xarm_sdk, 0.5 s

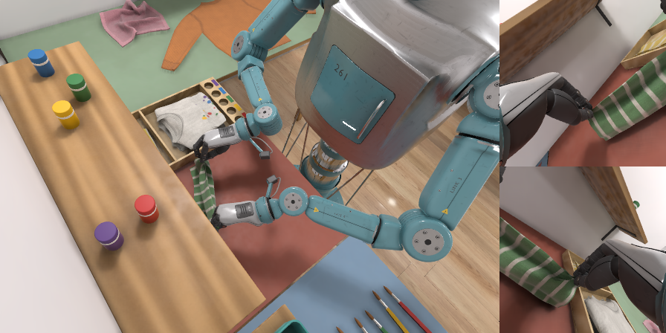R 460 -165 102, 42 -19 -89, 80 -37 46, 0, tips 12 37 125, 21 48 125, 5 51 126. L 550 26 101, 42 -20 -88, -80 37 -47, 0, tips 16 -36 125, 21 -48 125, 3 -43 123. Base. Camera 715 248 866, -39 -35 -85, -79 61 11
right.set_servo_cartesian([459.9, -165.5, 102.0, 152.3, -0.3, 65.2])
right.set_gripper_position(0)
right.move_thumb(12.3, 37.1, 124.6)
right.move_index(20.9, 47.7, 124.8)
right.move_middle(5.0, 51.3, 125.7)
left.set_servo_cartesian([550.0, 26.0, 101.0, -152.2, -0.2, -115.1])
left.set_gripper_position(0)
left.move_thumb(15.8, -35.6, 124.5)
left.move_index(21.4, -48.5, 125.1)
left.move_middle(3.4, -43.2, 123.2)
base.move(0.0, 0.0, 0.0)

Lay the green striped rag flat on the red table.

right.set_servo_cartesian([436.6, -154.9, 98.9, 152.3, -0.3, 65.2])
right.move_thumb(18.8, 67.9, 110.2)
right.move_index(18.4, 29.9, 116.0)
right.move_middle(4.9, 40.3, 119.7)
left.set_servo_cartesian([526.9, 36.8, 97.6, -152.2, -0.2, -115.1])
left.move_thumb(18.4, -65.0, 111.7)
left.move_index(18.3, -27.9, 114.9)
left.move_middle(5.3, -37.6, 119.6)
